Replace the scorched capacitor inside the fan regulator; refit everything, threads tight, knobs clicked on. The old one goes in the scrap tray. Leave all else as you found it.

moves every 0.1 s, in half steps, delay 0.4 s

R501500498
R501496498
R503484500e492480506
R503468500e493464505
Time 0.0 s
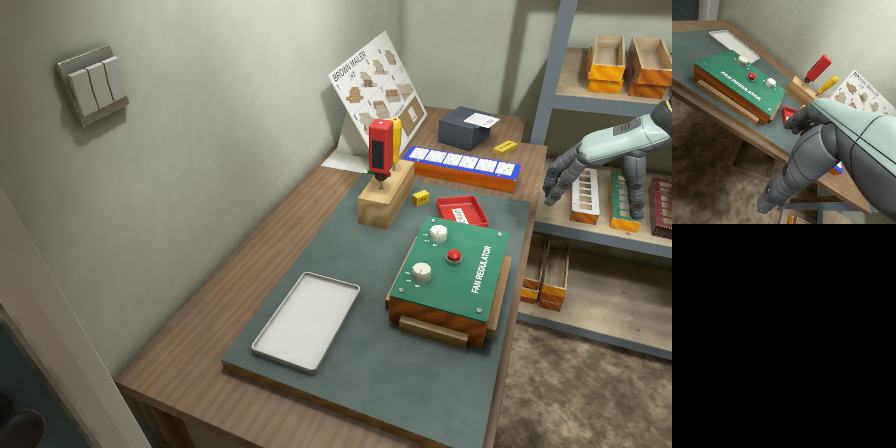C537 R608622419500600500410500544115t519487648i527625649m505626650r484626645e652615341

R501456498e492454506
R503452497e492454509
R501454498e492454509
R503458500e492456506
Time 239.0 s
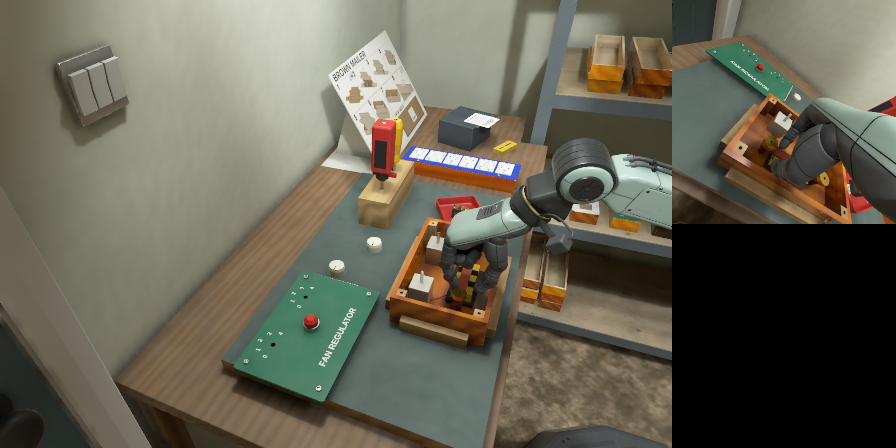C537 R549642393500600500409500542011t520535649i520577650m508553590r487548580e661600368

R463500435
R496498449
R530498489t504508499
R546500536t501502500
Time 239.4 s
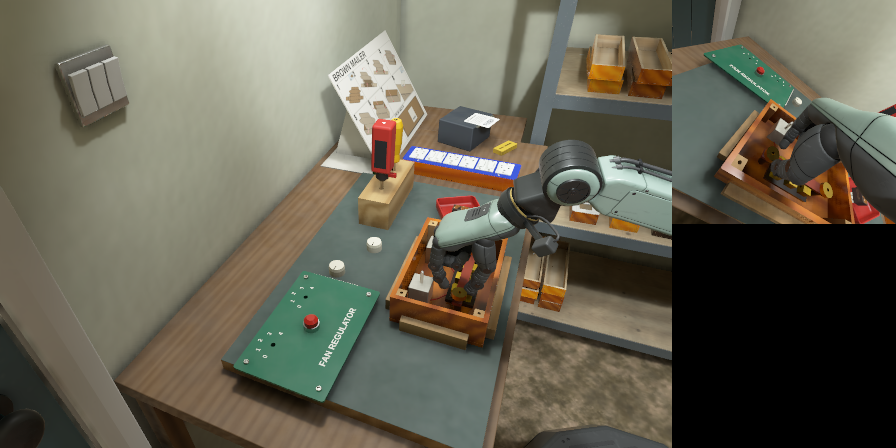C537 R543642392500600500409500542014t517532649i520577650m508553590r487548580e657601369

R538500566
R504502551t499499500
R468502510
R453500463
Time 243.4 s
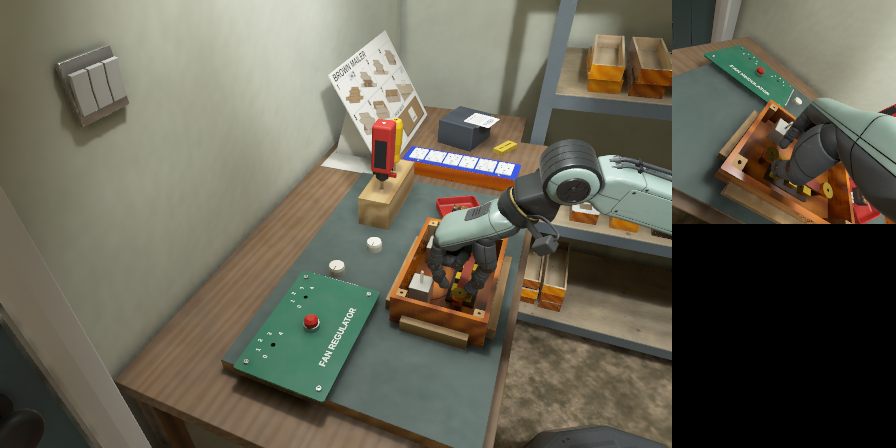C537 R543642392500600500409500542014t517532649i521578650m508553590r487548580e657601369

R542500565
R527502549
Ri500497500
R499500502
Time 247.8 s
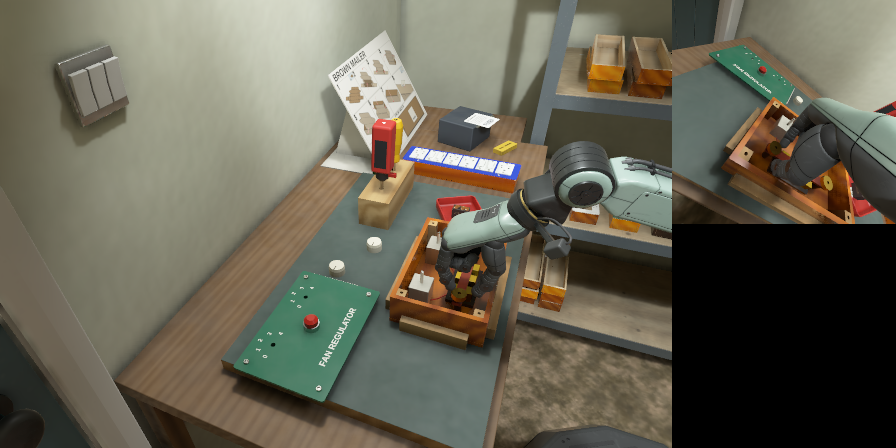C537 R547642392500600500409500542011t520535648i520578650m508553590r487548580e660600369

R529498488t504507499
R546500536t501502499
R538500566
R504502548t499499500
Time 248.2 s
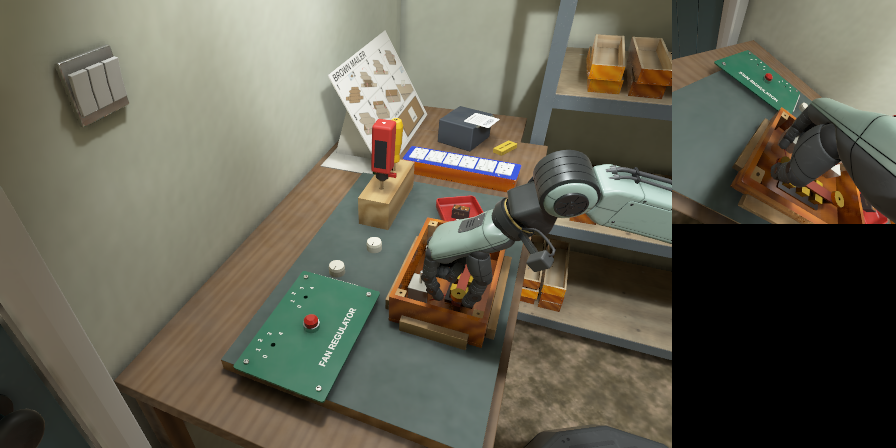C537 R540641384500600500409500542014t518532649i521577650m508553590r487548580e654601370

R468500510
R452500464
R461500435
R496498449t507506500
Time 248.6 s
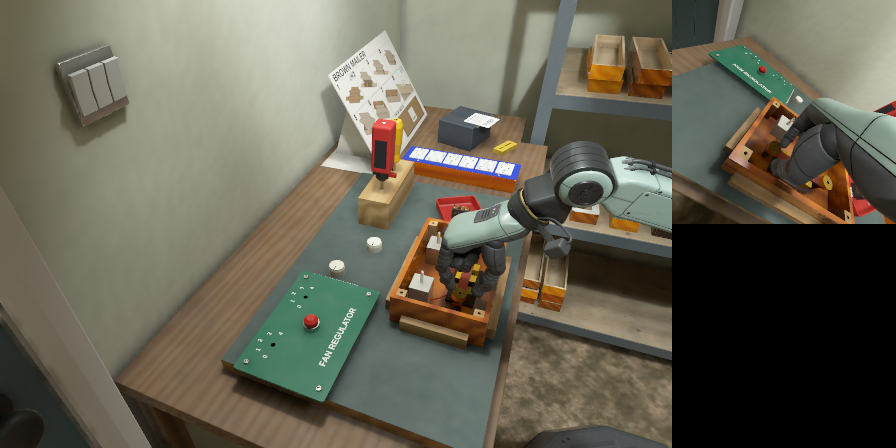C537 R548642393500600500409500542011t520536648i520578650m508553590r487548580e660600369

R532498487t505508499
R547500534t501502500
R541500563
R527502552
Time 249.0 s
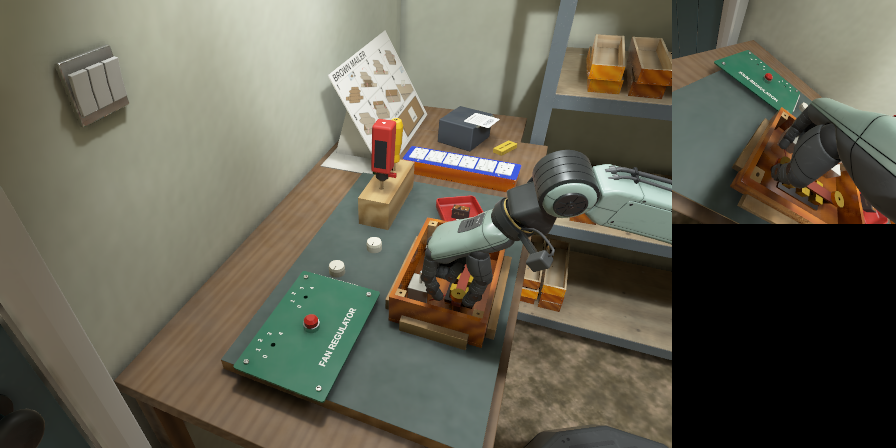C537 R540641385500600500409500542015t518531649i521577650m508553590r487548580e654601370

hold
hold
hold
hold
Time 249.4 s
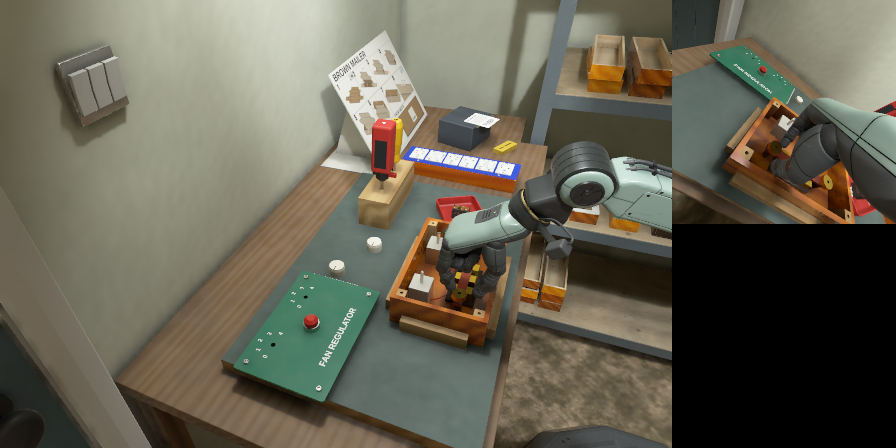C537 R548642392500600500409500542012t520535649i520579650m508553590r487548580e660600369

R477500502
R457500495
R453500463
R463500435
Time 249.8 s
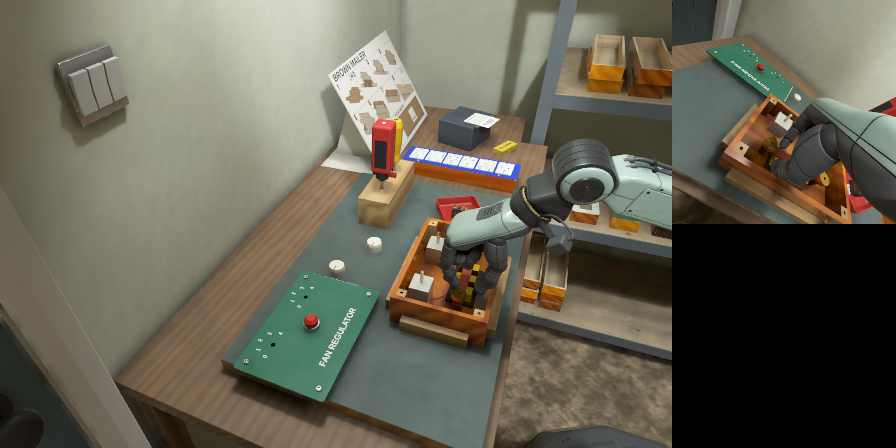C537 R549642393500600500409500542011t520535649i521577650m508553590r487548580e661600368

R495498451
R530498489t504507499
R547500534t501502499
R539500562500498500500
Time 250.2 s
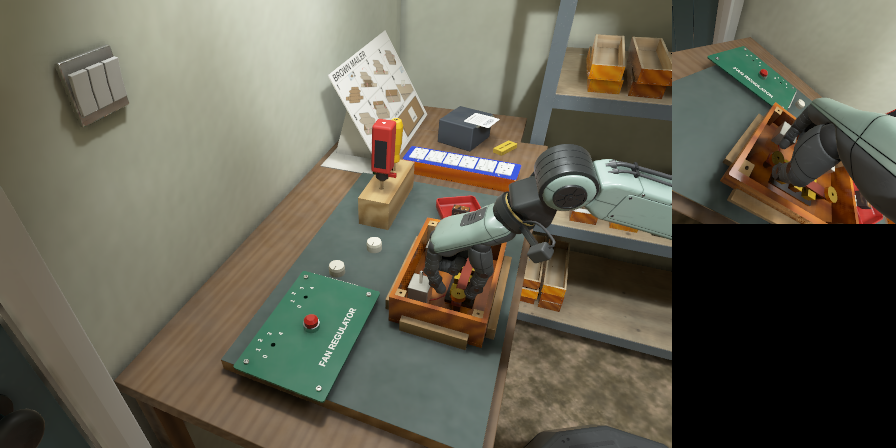C537 R541642388501600500409501542019t514527650i521577650m508553590r487548580e655601370

R507504532500486500500t499499500
R476504485500474500500
R474502478501470498500
R489500491500470500500
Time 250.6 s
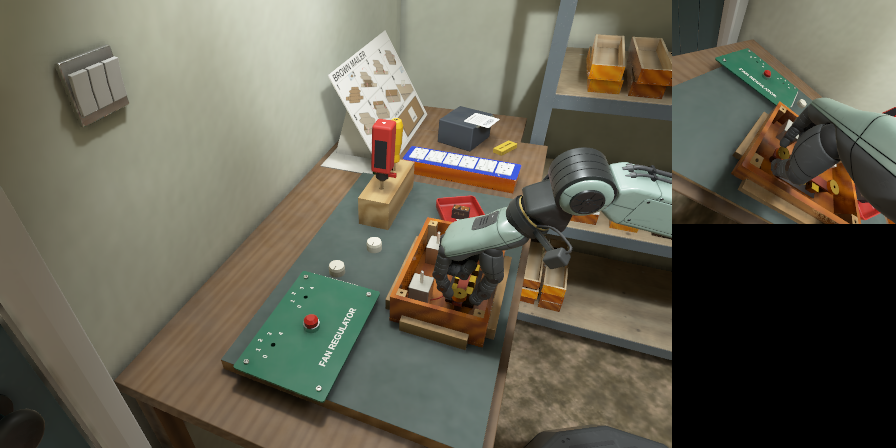C537 R546641389499600500409499541012t520536648i520581651m508553590r487548580e659600369

R498498499499468502500
R502500501500470500500t501503500
R499500502500482500500
hold
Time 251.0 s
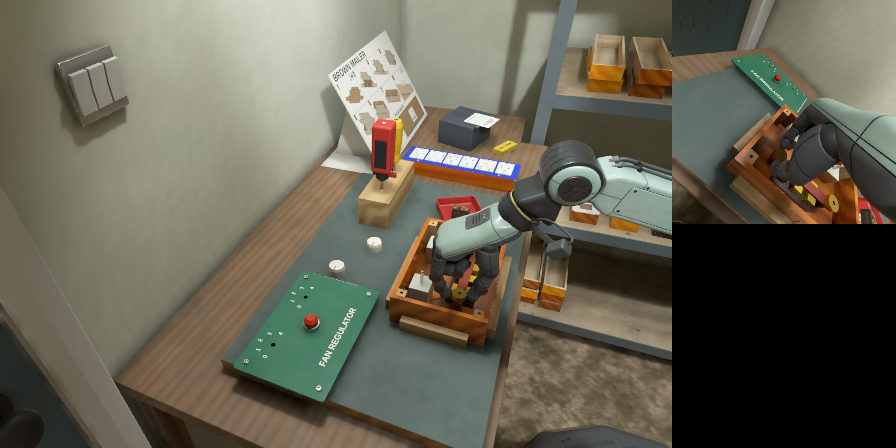C537 R544642388500600501403500523013t519533649i521577650m508553590r487548580e657600369

Rt501503499
R500500500
Ri500499500
Rt500502500i500496501
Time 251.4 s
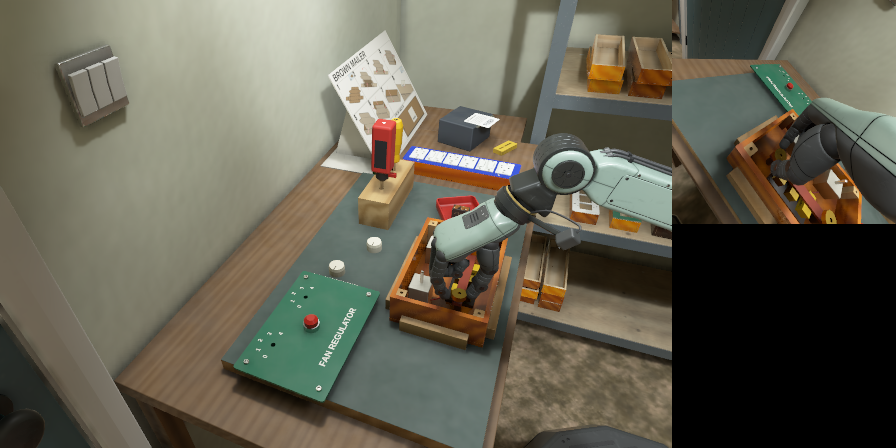C537 R544642388500600500400500506013t519533649i521577650m508553590r487548580e656601369

Rt500501500i500496500
Ri501495500
Ri501493500
hold
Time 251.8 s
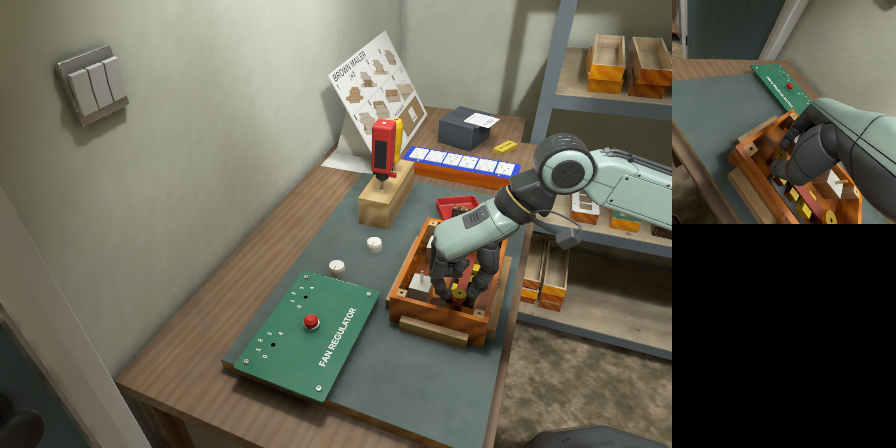C537 R544642388500600500400500506012t520534649i521577650m508553590r487548580e656601369

Rt501507498i501496498m500500499
Rt501512497i501492496m500500496r500500497
R500502500500502500500r500500496
R500500500500516500500m500500496
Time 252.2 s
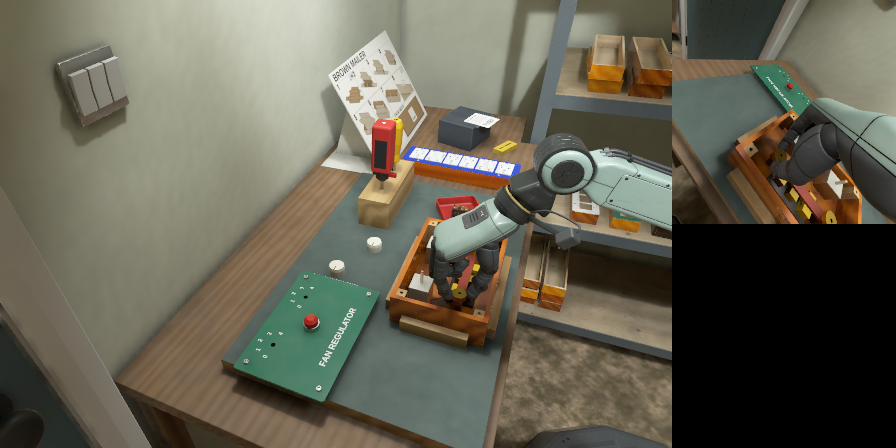C537 R544642388500600500400500506011t519533649i521572651m508553590r487548580e656601369

R500498500500530500500m500500496r500500497
R500500500500536500500t502510498m500500496r500500497
R500500500500536500500m500500496r500500497
R500498500500536500500t505510498m500500496r500501497
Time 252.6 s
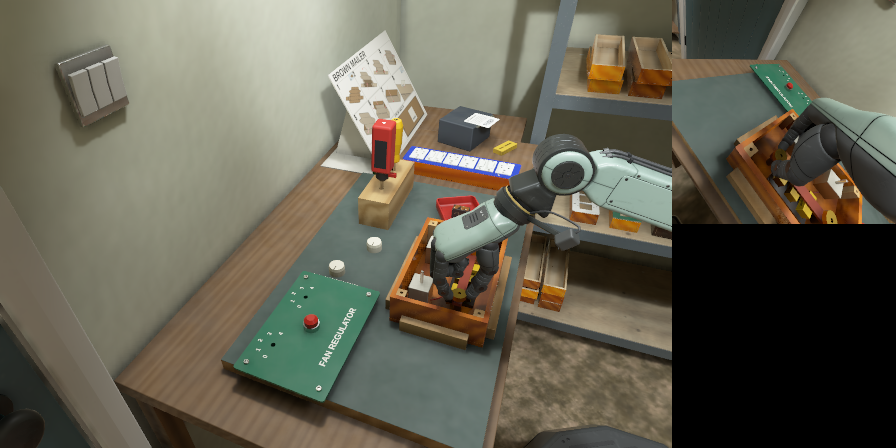C537 R544642388500600500400500509009t519534649i521571650m508553586r487548576e656601369

R502500501500536500500t506512497i502491497m500500496r500501497
R502500501500534500500t506513497i501490497m500500497r500501497
R500500500501532498500t506514497i501488496m500501497r500501497
R502500501501530498500
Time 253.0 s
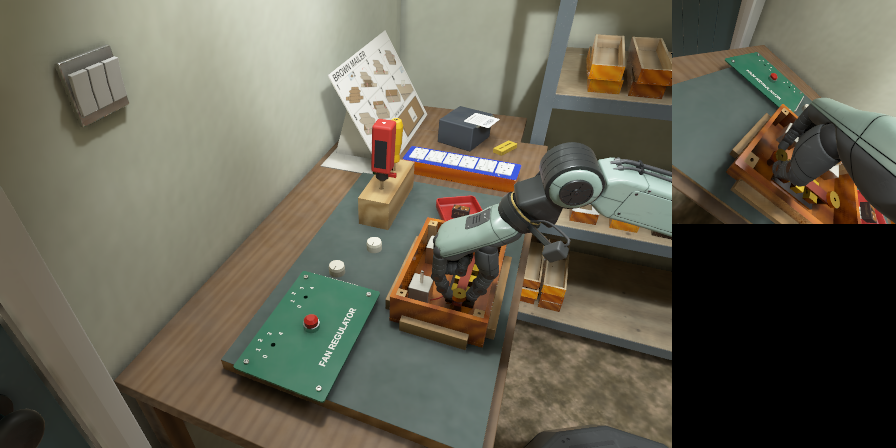C537 R544642388500600500405500532009t516534648i521572650m508553582r487548573e657600369

R503500503500526500500t502512497m500501498r500501498
R503500503500516500500r500502499
hold
hold
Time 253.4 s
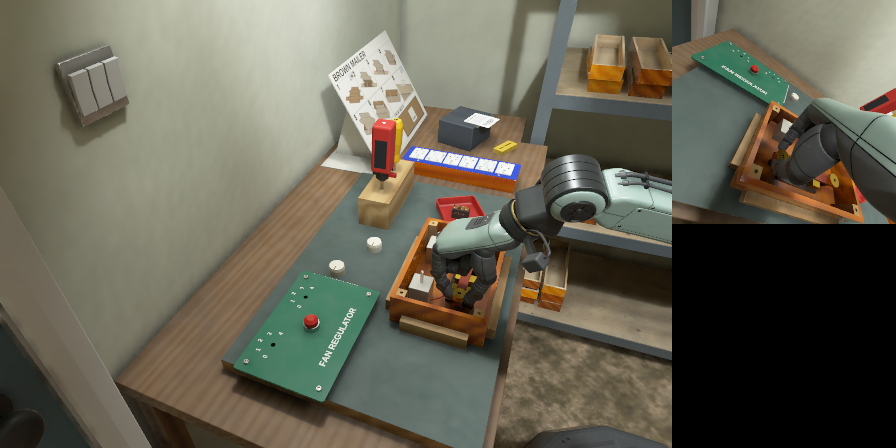C537 R543642388500600500418500557008t520536648i521572650m508554577r487550569e656601370

R502500501500500500500
hold
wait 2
Rt503510497i502491497
Rt501504499i500496499
